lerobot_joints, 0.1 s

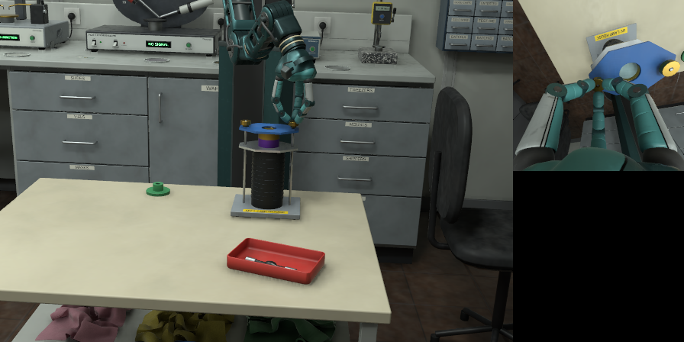R joints -46 29 92 15 -85 159, 409 380 245, 0 -1 -100, -34 -94 1, 14, tips 0 -15 152, 13 8 153, -13 7 152. Torso joints 725. Base. Camera 1868 1031 602, -85 -44 -30, -46 89 3
{"j1.pos": -45.7, "j2.pos": 29.4, "j3.pos": 91.9, "j4.pos": 15.4, "j5.pos": -84.6, "j6.pos": 159.5, "grip.pos": 9, "thumb_x.pos": 0.0, "thumb_y.pos": -15.5, "thumb_z.pos": 152.2, "index_x.pos": 13.3, "index_y.pos": 7.7, "index_z.pos": 152.6, "middle_x.pos": -12.9, "middle_y.pos": 7.4, "middle_z.pos": 152.1, "t1.pos": 724.9, "forward.pos": 0.0, "left.pos": 0.0, "turn_left.pos": 0.0}

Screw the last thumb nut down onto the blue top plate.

{"j1.pos": -42.8, "j2.pos": 32.5, "j3.pos": 87.4, "j4.pos": 29.9, "j5.pos": -92.2, "j6.pos": 137.1, "grip.pos": 10, "thumb_x.pos": 0.0, "thumb_y.pos": -14.7, "thumb_z.pos": 152.7, "index_x.pos": 12.8, "index_y.pos": 7.5, "index_z.pos": 152.3, "middle_x.pos": -13.0, "middle_y.pos": 8.1, "middle_z.pos": 152.6, "t1.pos": 724.8, "forward.pos": 0.0, "left.pos": 0.0, "turn_left.pos": 0.0}
